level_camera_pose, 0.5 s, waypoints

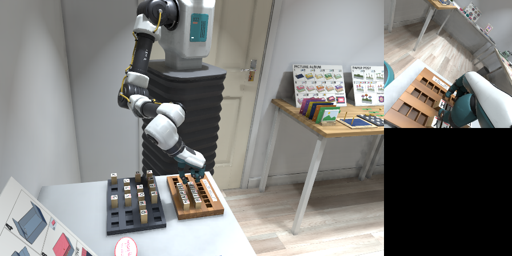R 37 530 761, 4 100 0, 97 -4 26, 15, tips 15 25 124, 15 68 125, 6 43 74, -10 41 65, -21 39 59. Base. Camera 578, 3 41 91, 100 -7 0
R509633440504600500597496526015t500500500i500500500m500500500r500500500l500500500 B500500500

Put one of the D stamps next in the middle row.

R487627439504600501597496526008t500507499i500495499m500501500r500500501l500500499
